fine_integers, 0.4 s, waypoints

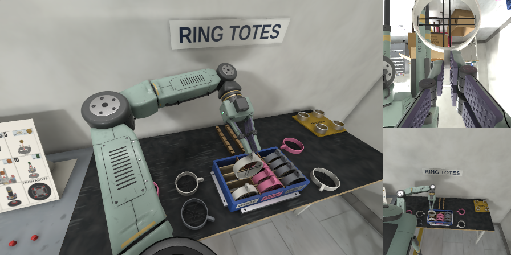R 472 -244 241, -87 -5 -50, 3 -100 5, 7. Base. Head -13 40. Camera 239 -19 548, 75 -17 -64, -22 -97 0
47223,-24372,24090,26712,-21,-15490,726,0,0,0,-2262,6994

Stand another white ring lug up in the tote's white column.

47335,-24316,18196,26624,-47,-15462,0,0,-24,-1,-2262,6994
